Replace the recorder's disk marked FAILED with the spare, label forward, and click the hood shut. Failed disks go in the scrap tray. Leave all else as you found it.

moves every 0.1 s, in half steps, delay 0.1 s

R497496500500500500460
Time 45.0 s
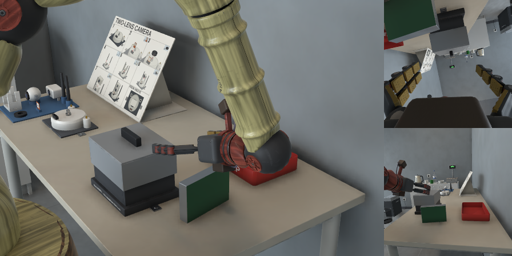C523 R494624518444533576417485446132e485510453

R492496506497500497460
R484494515494498492460
R470488535487496484500
R453484558478494476500
R439484577470494467500
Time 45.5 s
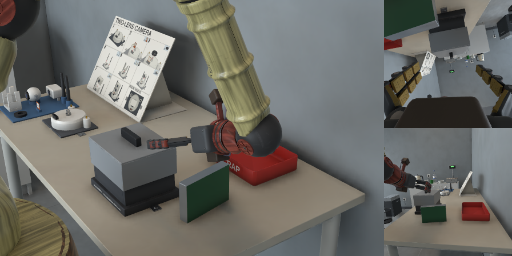C523 R490623524446542572417487445132e480505456

R430484588466494463500
R432486586466494463500
R439490577470494464460
R455494559478496471460
R470494538484500481460
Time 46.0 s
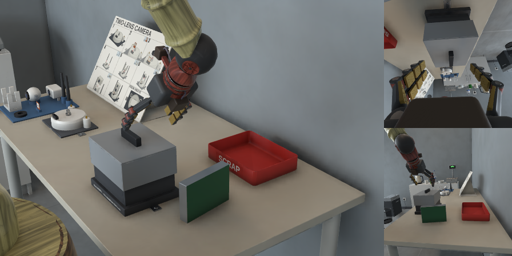C523 R472621546461576552418498443106e451488467

R486496517492500491460
R496496502500500497463
hold
hold
hold
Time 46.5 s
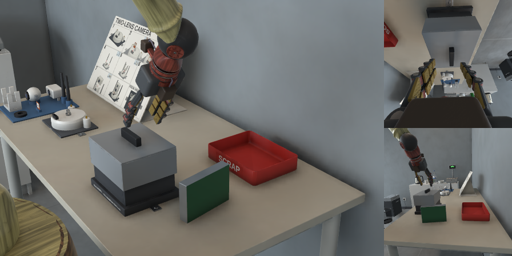C523 R470621550467581549418500443060e445485469

hold
hold
R500496497
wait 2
R498496496
R491502495
R484512497
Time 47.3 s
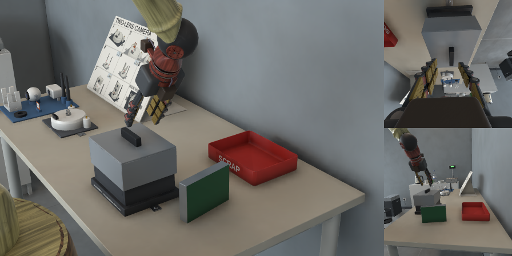C523 R469621550466581549418500443055e444485469

R479524506498500499500
R478532513
R480536520
R483536520
R485528514
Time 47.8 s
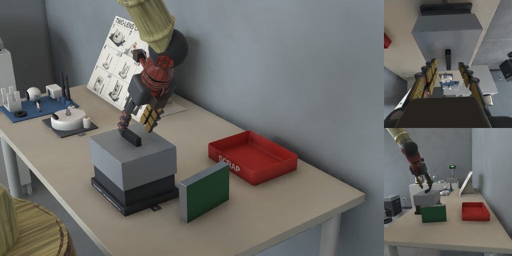C523 R464628553467581548418500443055e445488474

R491518508
R496506502
hold
hold
R500496497500500500460
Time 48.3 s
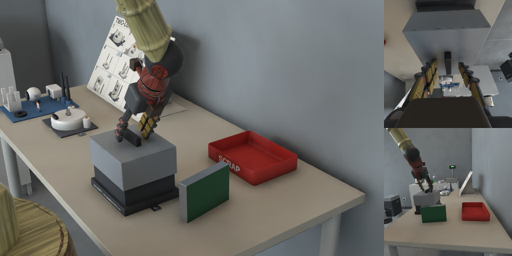C523 R462633555467581548418500443055e447491477

R500496497500500500460
R500498497500500500460
hold
R501496498502500501460
R500496497502500501460
R500498497500500500461
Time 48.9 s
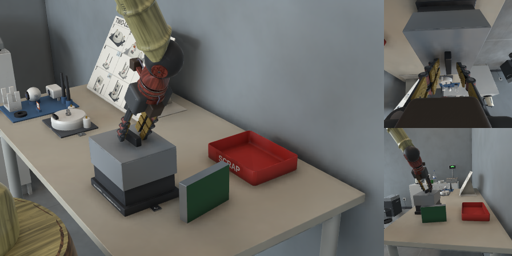C523 R462633555467581548418500443039e447491477

hold
R500496497
hold
hold
hold
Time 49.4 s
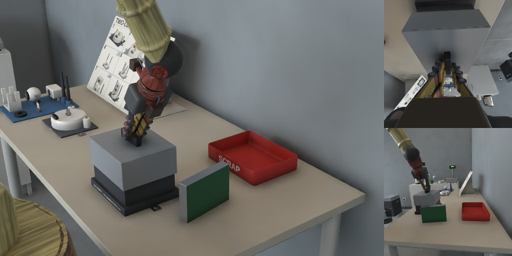C523 R462633555467581548418500443016e447491477

R501494498
R501486498
R501476498
R501470496
R498474496
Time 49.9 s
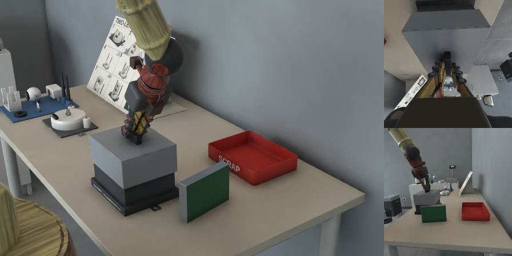C523 R462631556467581548418500443015e446490477

R500482497
R500490497
hold
hold
R500482497
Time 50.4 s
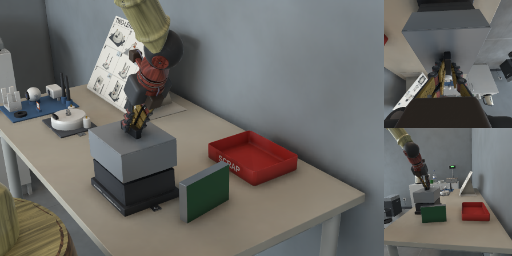C523 R462628556467581548418500443015e444488475

R500464497
R497436500
R491420511
R471436541
R450464571
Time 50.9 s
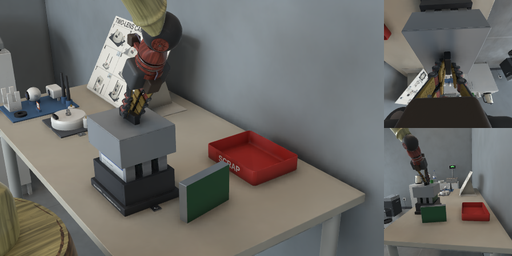C523 R461617557467581548418500443015e439483470

R440484586
R440488588
R439490584
R438492581503500503500
R440502580
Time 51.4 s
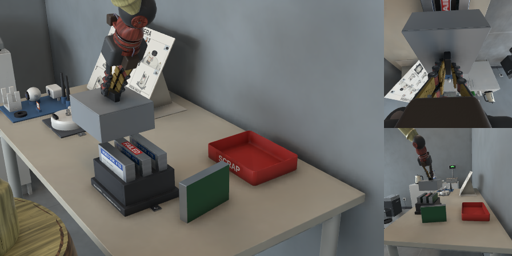C523 R446612579467582547418500443015e433484479

R444518578502500501500
R450544571
R458566559
R470586538
R483594520
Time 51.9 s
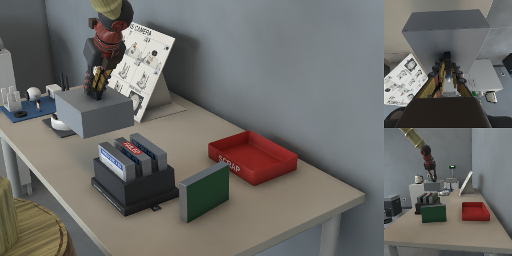C523 R431622599466582547418499442015e430493495

R493596505
R500588497
R502566494
R502544494
R502528494
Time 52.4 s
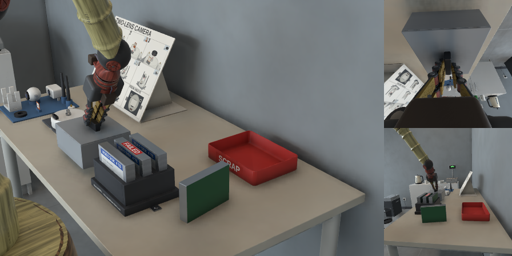C523 R428646603466581547418499443015e432507508

R501518496
R503506497
R501502496
hold
hold
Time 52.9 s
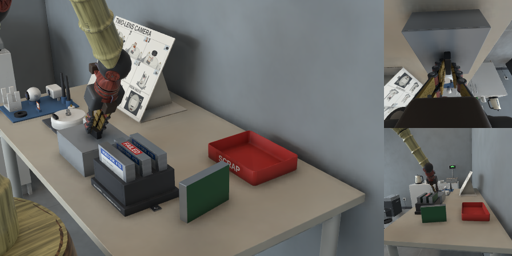C523 R429650603466581548418500443015e433511510

R500502494499500502515
hold
hold
hold
hold
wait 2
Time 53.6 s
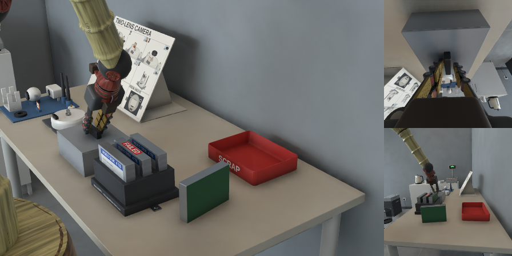C523 R429650603466581548418499443030e433511510

hold
R500494497
R500480497
R504454493
R507426485498500499500
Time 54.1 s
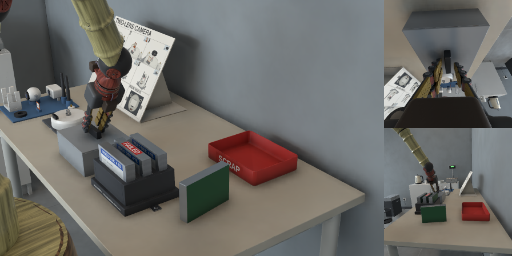C523 R429648603466581547418499443031e433510509

R521422466495500496500
R540444437492500494500
R554468418488500492500
R560480412487498491500
R561486410485498490500
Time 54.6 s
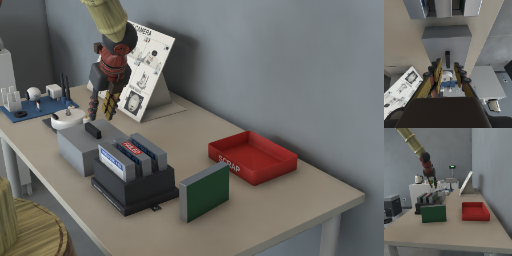C523 R438634589470585543418500443031e433497497

R562488409485500490500
R562488409485500490500
R561488407485500490500
R560490412485500490500
R556496416485500490500
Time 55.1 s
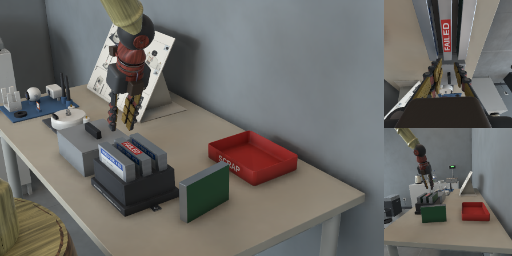C523 R455631565478592532418501443031e436489485

R543510434488500492500
R524522463493500496500
R509522484
hold
hold
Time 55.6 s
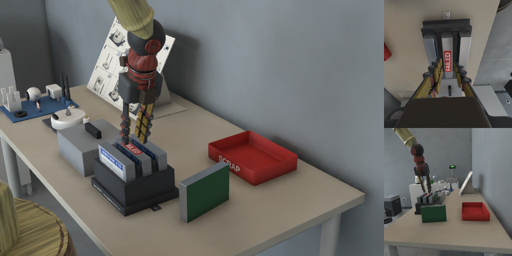C523 R463635554482595526418500443031e439488481

hold
hold
hold
R500508500
R497518503
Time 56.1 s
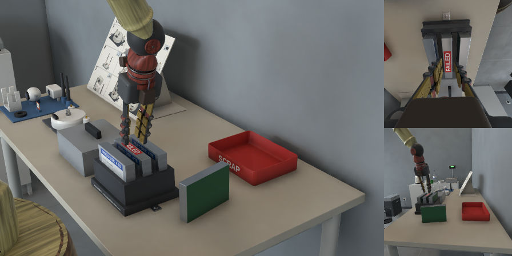C523 R463635554482595526418500443031e439488481

R496530505
R495536506
R495532506
R496522502
R498508499
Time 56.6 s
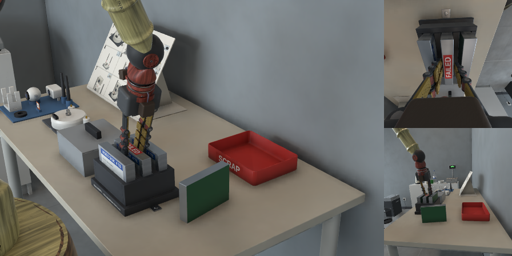C523 R462644556482595525418500443030e442493487

hold
hold
R501496498500500500470
hold
hold
hold
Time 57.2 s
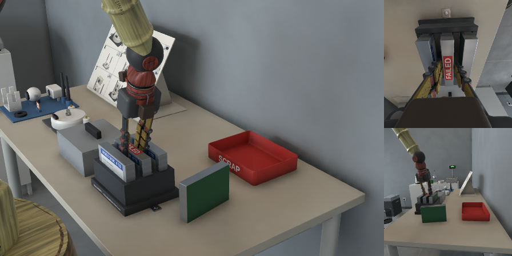C523 R462645556482595525418500443030e442493488

hold
hold
hold
hold
hold
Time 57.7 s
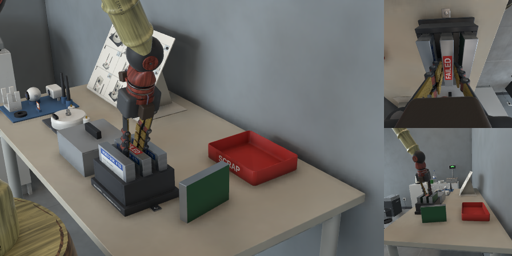C523 R462645556482595525418500443026e442493488

hold
R500482497
R500464497
R501440498
R500422497
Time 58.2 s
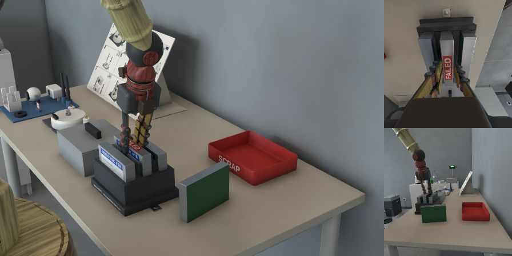C523 R462642556482595525418500443025e441492486

R500410497
R506404500
R516398506
R534398513
R562420526
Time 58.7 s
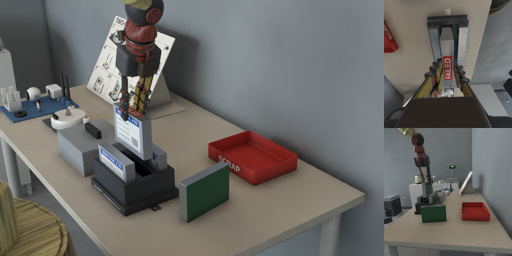C523 R463617557482595525418500443025e434482475

R585452536
R598490542
R601516542
R597528538
R594528538
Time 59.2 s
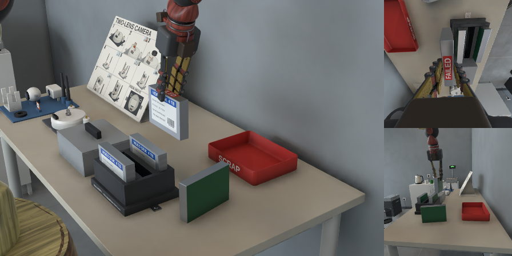C523 R487613568481595524418499443025e445487481

R595530536
R597532538
R597532538
R595530539
R595530539
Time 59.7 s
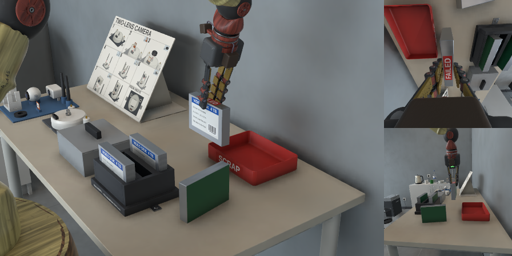C523 R513623579481595524418499443025e462504493

R595532539
R591530538
R584528535
R563518525
R541508514
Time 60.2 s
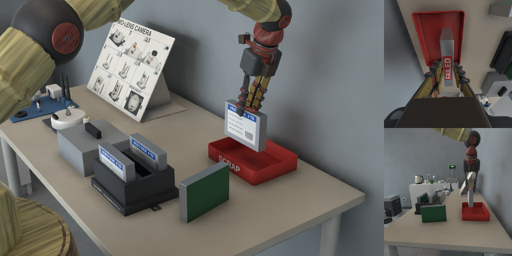C523 R537633590482595524418499443025e478528503

R517496504
hold
hold
hold
hold
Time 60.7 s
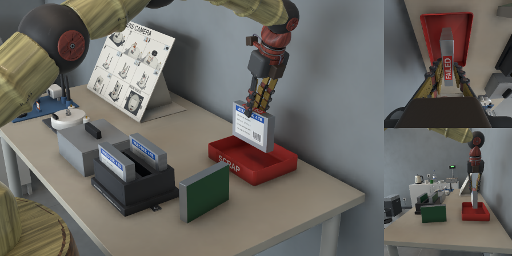C523 R541633591483595525418500443025e481533504

hold
R498504499
R497518497
R498540496
R500550497
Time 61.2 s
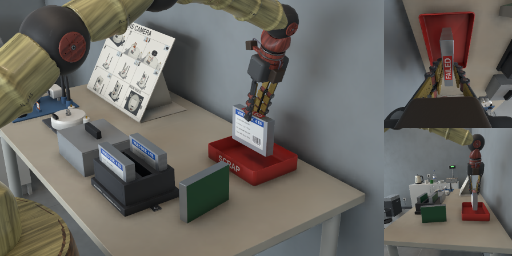C523 R541637592483595525418500443025e482535505

R498546496
R498532496
R498518496
R498512496
R498504496
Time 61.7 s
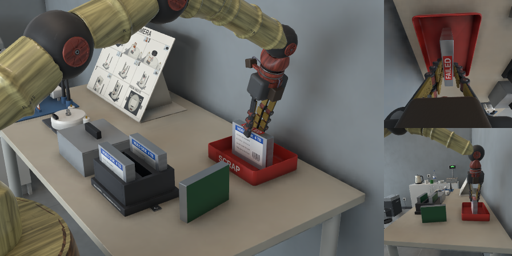C523 R541649592482595525418500443025e483541506

hold
hold
R500502497
R500506497500500500510
hold
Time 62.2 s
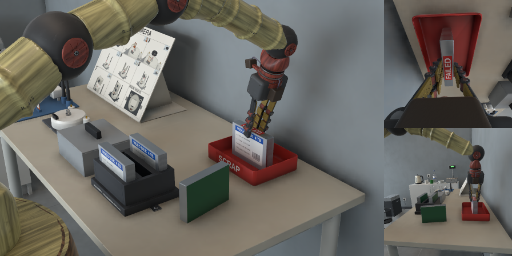C523 R541649592482595525418500443025e484542506

hold
hold
hold
hold
hold
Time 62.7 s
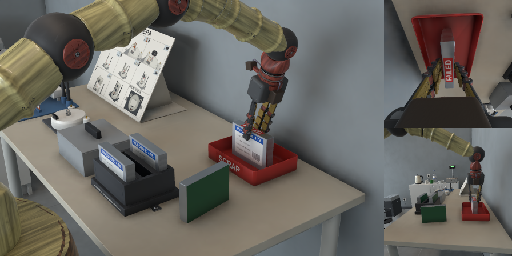C523 R541650592482595525418500443036e484543507

hold
R495492496
R497482497
R498466496500498500524
R493444486498492499500
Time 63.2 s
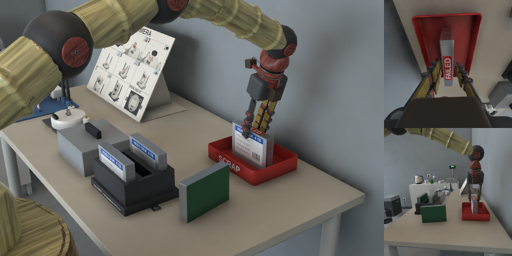C523 R541648592483595525418500443036e483541506

R485434474495482496500
R473450458491468492500
R463480445488458490500
R460498439488452490500
R463500439489452488500
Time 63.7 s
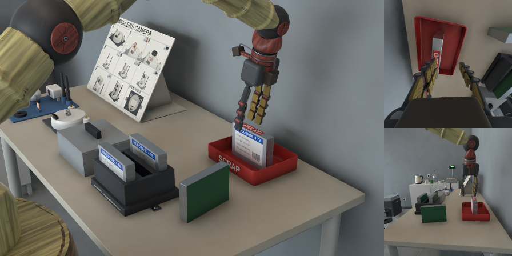C523 R535638582484598515435501424060e479529503

R463498439489452485500
R461498438490450484500
R461496438493450484500
R461496438493452484500
R463496439496454483500
